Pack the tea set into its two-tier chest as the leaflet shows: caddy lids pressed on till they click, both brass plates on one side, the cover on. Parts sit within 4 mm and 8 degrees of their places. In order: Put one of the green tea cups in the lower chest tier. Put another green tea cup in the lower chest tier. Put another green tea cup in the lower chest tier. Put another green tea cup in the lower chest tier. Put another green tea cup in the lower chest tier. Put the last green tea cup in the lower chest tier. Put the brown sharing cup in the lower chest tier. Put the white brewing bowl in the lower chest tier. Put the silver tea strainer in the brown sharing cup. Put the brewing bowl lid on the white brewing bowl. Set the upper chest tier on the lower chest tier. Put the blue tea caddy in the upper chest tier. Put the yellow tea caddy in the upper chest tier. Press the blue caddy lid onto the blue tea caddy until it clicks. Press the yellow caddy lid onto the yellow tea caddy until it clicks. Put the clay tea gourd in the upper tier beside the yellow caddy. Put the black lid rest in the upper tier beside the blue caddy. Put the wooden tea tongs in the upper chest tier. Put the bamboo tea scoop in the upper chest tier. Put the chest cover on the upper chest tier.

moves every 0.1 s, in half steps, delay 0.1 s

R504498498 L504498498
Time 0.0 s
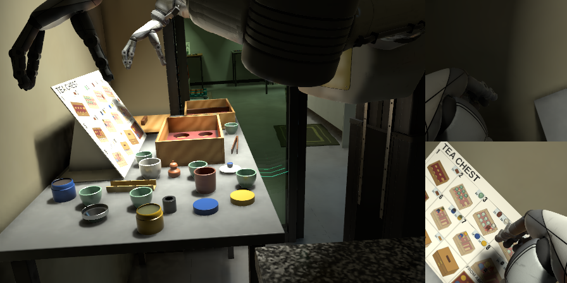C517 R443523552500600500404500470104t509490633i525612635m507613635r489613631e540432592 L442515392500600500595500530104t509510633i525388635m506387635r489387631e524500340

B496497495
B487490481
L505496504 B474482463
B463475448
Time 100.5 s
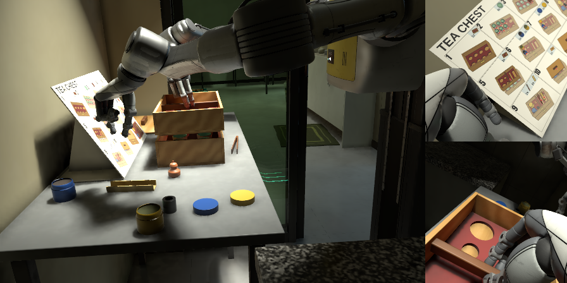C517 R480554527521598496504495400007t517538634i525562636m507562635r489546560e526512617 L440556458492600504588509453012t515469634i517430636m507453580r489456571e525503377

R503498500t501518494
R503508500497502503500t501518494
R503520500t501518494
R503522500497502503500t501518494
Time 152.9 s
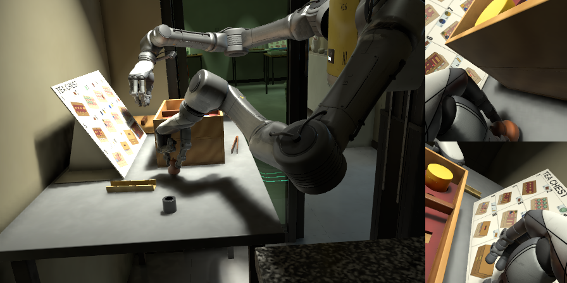C517 R438556553497600491467491406019t516533634i526568636m507568635r489543571e525511616 L470581470489598486584502446006t516465634i517433635m507453572r489456563e540552389

L502398504t500491498m500500497r500499498
L502390507t500491498m500499498
L501388514t500491498m500499498r499499499e444440515
L500392521498498499500t500490497i501509498m500498499r499499499e442440524
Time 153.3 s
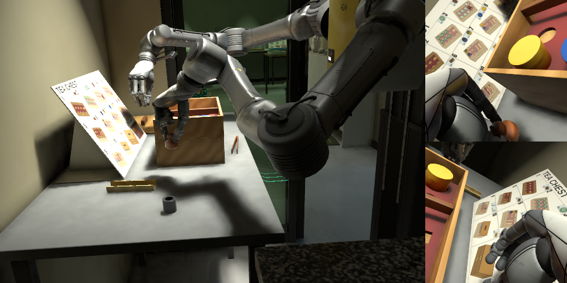C517 R438556553497600492467491406019t516533634i526568636m507568635r489543571e525511616 L471559471489598487584502446006t516465634i517433634m507452569r489455561e531542390

L499406531t500490497m500499499e444448536
L502428547500498500500t500490497e449460549
L500460567500496500500t500491497
L499486587500494500500t500491497
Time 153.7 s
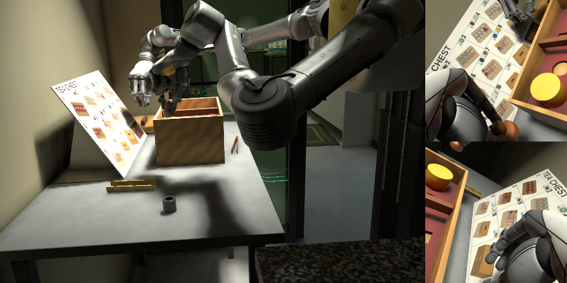C517 R438556553497600492467491406019t516533634i526568636m507568635r489543571e525511616 L470543478489598486585502447006t516465634i517433635m507451567r488454560e522534396

L498502599500494500500t500491497
L499508605500494500500t500491498
L500512603t500491498
L500518598502496501500t500491498
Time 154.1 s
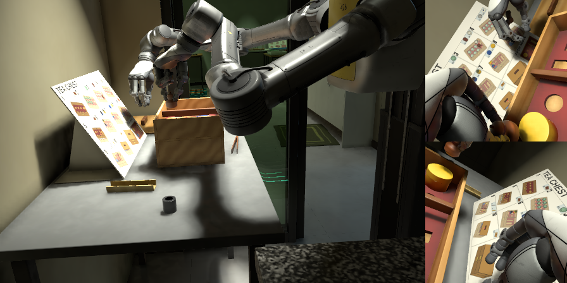C517 R438556553497600492467491406019t516533634i526568636m507568635r489543571e525511616 L469543501491598485587501451006t516465634i517433635m507451567r488454560e513533421

L501540575502496501500t500491497
L501560551502496501500t500491497
L502562525t500491497i502510497
L502552507t500491498e513524498
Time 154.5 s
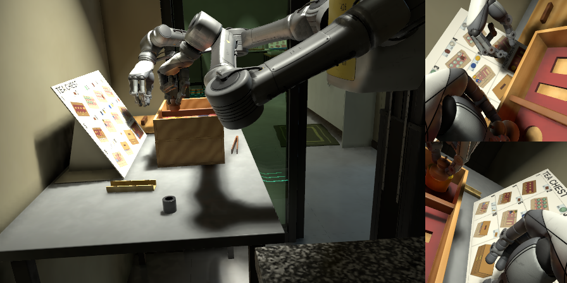C517 R438556553497600491467491406019t516533634i526568636m507568635r489543571e525511616 L469551515491598485588500453006t516465634i517433635m507451567r488454560e513535430

L501532498t500491498
Lt499491498
Lt500491497
Lt500491497
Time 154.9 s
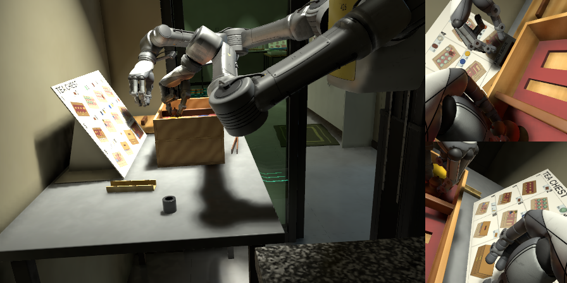C517 R438556553497600491467491406019t516533634i526568636m507568635r489543571e525511616 L469558516491598485589501454007t516465634i517433635m507451567r488454560e515539430

L503500497t500491497
L503512497499500504500t500491497
L503524497496500507500t500491497
L503526497t500491497
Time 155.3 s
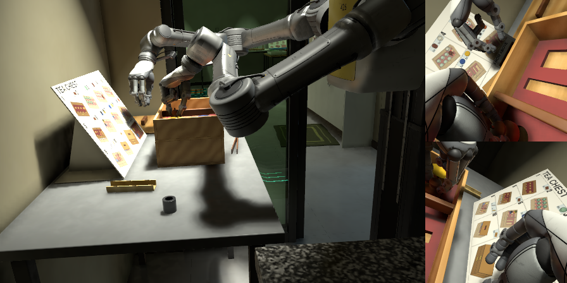C517 R438556553497600491467491406019t516533634i526568636m507568635r489543571e525511616 L469560516489598485589502454006t516465633i517433635m507451567r488454560e516540430

L503520497t500491498
L503510497t500491498
Lt500491498
Lt500491497i501509497
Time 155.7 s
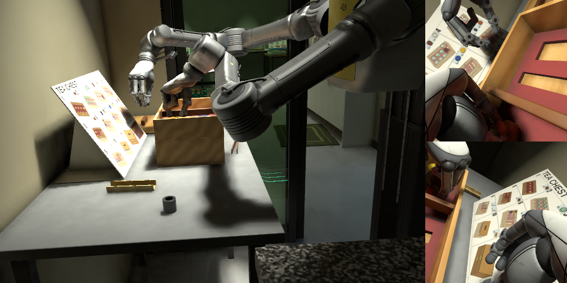C517 R438556553497600491467491406019t516533634i526568636m507568635r489543571e525511616 L469564516488598484588503454007t516465634i517433635m507451567r488454560e517541429

Lt500491497
L501500498t500493498i501507498
Lt500498500i500502500
Lt500501500i500499500
